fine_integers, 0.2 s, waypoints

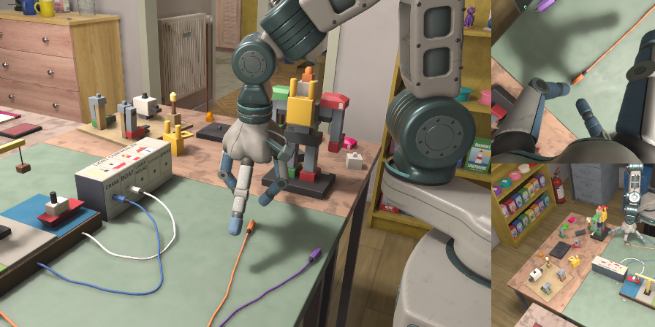R 470 62 68, 4 -9 -100, 93 36 0, 22, tips 0 -20 158, 124 0 138, 0 20 158, -124 0 138. Base. Camera 74 662 460, 52 -75 -41, -81 -58 3
47032,6170,6764,17334,25251,-769,2163,0,-2043,15769,12405,0,13811,0,2020,15770,-12368,0,13847,0,0,0

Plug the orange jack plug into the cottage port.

46742,6577,5264,17299,25299,-848,2136,0,-2063,15777,12330,0,13830,0,2009,15773,-12436,0,13857,5,0,0
